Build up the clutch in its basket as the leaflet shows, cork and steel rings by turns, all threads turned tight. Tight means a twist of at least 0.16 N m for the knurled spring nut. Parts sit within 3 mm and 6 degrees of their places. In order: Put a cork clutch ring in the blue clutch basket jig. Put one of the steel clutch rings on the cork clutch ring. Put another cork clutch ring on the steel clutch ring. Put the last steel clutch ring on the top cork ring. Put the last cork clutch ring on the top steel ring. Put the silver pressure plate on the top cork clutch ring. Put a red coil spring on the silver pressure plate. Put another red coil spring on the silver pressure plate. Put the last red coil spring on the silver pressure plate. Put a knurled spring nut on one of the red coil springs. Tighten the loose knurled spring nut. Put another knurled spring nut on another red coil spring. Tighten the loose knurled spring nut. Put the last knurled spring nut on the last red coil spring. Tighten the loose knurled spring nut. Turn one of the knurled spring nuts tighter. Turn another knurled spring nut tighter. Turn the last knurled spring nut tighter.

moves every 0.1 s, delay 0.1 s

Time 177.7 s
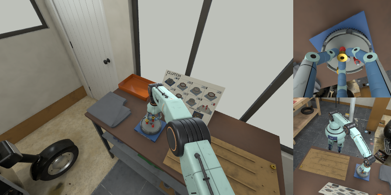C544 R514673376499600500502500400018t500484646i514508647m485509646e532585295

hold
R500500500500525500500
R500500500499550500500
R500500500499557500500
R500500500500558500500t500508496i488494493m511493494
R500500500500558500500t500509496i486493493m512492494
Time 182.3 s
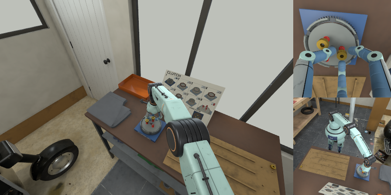C544 R514672376500600500573500569031t500476646i521512647m479511647e532585295

R500500500500447499500
R500500500500446499500
R500500500500447500500
R500500500500447500500
R500501500501447500500
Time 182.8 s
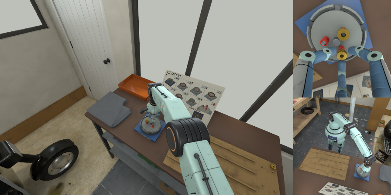C544 R514672376500600500480500598031t500476646i521512647m479511647e532586295

R500500500501446500500
R500499500500447500500
R500500500500447499500
R500501500501447499500i499499500m501500500
R500502499500447500500t500504499i495497498m506497498
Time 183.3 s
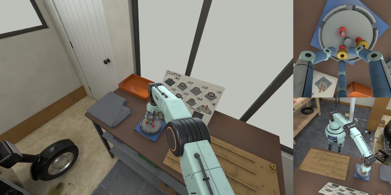C544 R513672376500600500406500533031t500476646i520512647m479511647e532585295

R500503500500451500500t500507497i491495496m510495496
R500503500500469500500t500504500i497498500m503498500
R500501500500489500500t500502501i503501501m497502501
Rt500497501i501500501m499501501
Rt500502499i495497498m505498498
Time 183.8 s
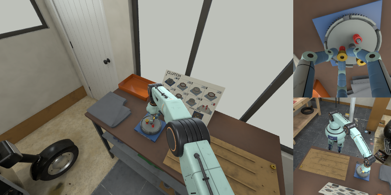C544 R514673376500600500403500476023t500481646i517510646m483510646e532586295

Rt500508497i488493495m512493495
Rt500509496i487493494m513493494
hold
R500500500500504500500
R500500500500524500500
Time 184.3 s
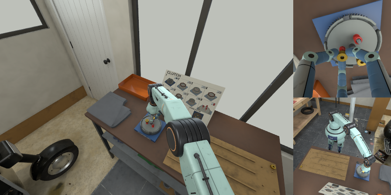C544 R513673376500600500403500477018t500483645i515508645m485508645e532586295

R501500500500547500500
R501500500500557500500
R500500500500559500500
R500500500499558500500
R500500501499558500500i487498494
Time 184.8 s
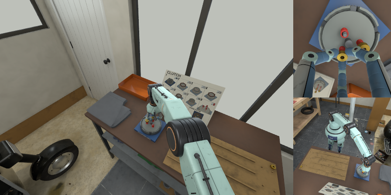C544 R513673376500600500423500564018t500483645i516506645m486509645e532586295

R500500501500558500500
R500500500500558500500i486498494m509492494
R500500500500559500500
R500500500500559500500
R500500500500558501500
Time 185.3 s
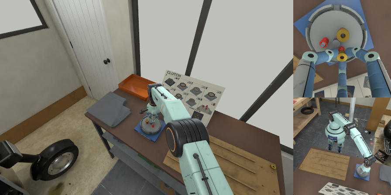C544 R513673376501600500524500597018t500483645i515507645m486509645e532586295

R501500500500557501500
R501500500500548500500
R500500500500539500500
R500500500500534500500i487498494m508492495
R500500501499534500500
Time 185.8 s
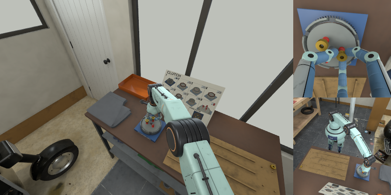C544 R514673376500600500591500540017t500483645i515507645m487509645e532586295

R500500501499534500500m507490495
R500499500500534500500
R500499500500534500500i488500495m507489495
R500500500500534500500
R500500500500534500500
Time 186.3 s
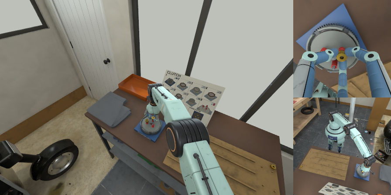C544 R514673376500600499597500477017t500482645i514507645m487511645e532587295

R499499500500534500500i490498496m506486494
R499500500500534500500
R499500500500533500500t500508497m504484495
R499500500500534500500
R499500500500532500500
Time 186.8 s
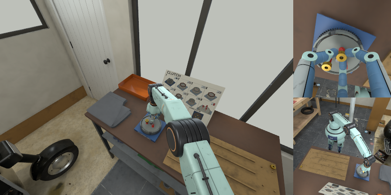C544 R514673376500600500564500423017t500482645i513508645m486510645e532586295

R499500501500521500500
hold
Rm509489494
hold
Rt500505498i492498497m507492496
Rt500502499i497499499m502497499
Rt500499500i501501500m499500500
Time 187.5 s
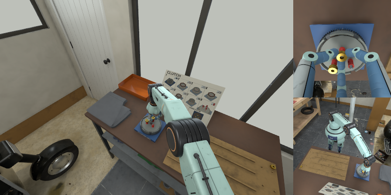C544 R514673376500600500544500410018t500483645i514508645m484507646e532586295

Rt500497500i502502500m497501500
Rt500495500i504503500m496502500
Rt500492501i509505501m493505500
Ri507504501
Rt500496501i505503501
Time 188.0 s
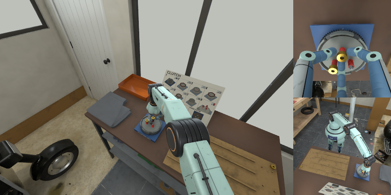C544 R514673376500600500544500410033t500475646i521512646m478511646e532586295

hold
Rt500499500
Rt500499500
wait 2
R500493500
R502486499500499500500t500504500i497498500m504499500
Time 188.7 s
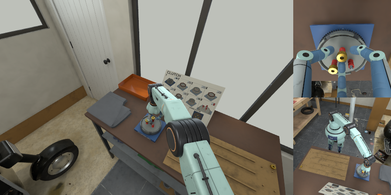C544 R514672376500600500544500410039t500472646i524514647m475513646e532586295

R511482495500494500500
R524484490500487500500t500501500i499499500m500501500
R539490483500480500500t500504499i495497498m504497499
R549497478500474500500t500501500i499500500m499500500
R554500476500471500500t500504499i495497499m505497499
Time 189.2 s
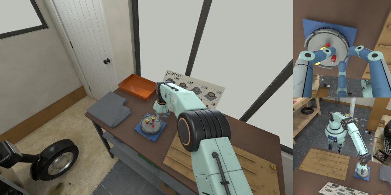C544 R530666369500600500568500427030t500477646i519511646m479512646e541567291

R556501476500470500500t500507498i491495497m509495497
R556502476500470500500t500499501i501501501m500500501
R557502475500469499500
R557501475500469499500i506503502
R557501476499469499500t500498500
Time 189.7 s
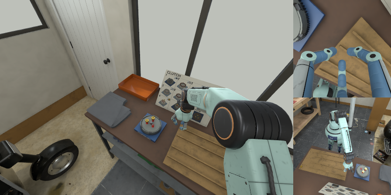C544 R561667356499600500597501477029t500477647i519511647m480511647e558554285

R556501476499469499500
R557502475500469499500
R557501475500469500500
R557501475500469499500
R558501475500469499500
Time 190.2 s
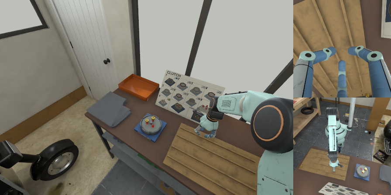C544 R593667342500600500594500535031t500476647i520512647m480512647e574549278

R556501476500469499500
R556502475499469499500
R557502475499469499500
R557502475500469499500
R557501475500469499500
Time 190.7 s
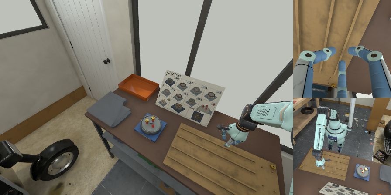C544 R624668329500600500559500581031t500476647i520512647m480512647e591550271

R558501475500469499500
R557502475500469499500
R556502476500469499500
R556502476500470499500
R554507476499473499500
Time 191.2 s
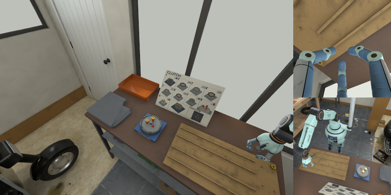C544 R656669315500600500503500600031t500476647i520512647m480512647e607556264

R551512477500476499500
R543518481500483499500
R533522486500491499500
R520520491500496499500
R512514495
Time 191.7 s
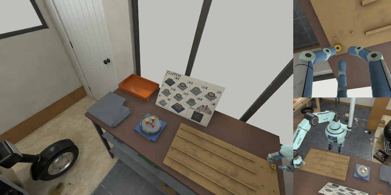C544 R677679306500600500476500597031t500476647i520512647m480512647e619570260

R505507498
hold
hold
R500500500
R500501500
R500506500
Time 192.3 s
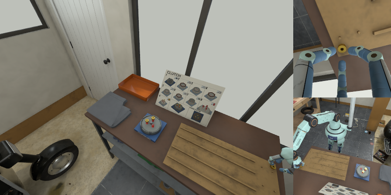C544 R678680306500600500476500597031t500476647i520512647m480512647e620572260

R499511500
R499513500
R500513500
R500511500
R500508499
